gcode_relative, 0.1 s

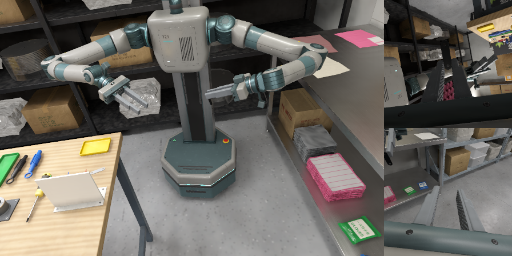R 589 -72 187, 42 83 -37, 88 -47 -5, 35. L 485 188 176, -19 -92 -33, 97 -22 4, 15. Base. Camera 1381 311 736, -76 -18 -63, -14 98 -12

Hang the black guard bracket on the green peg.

T1 G91 G1 X-5.9 Y5.6 Z1.4 A0.3 B-0.7 C1.4 S34.8
T2 G91 G1 X11.2 Y-19.9 Z3.4 A-1.8 B0.8 C-0.8 S0.0
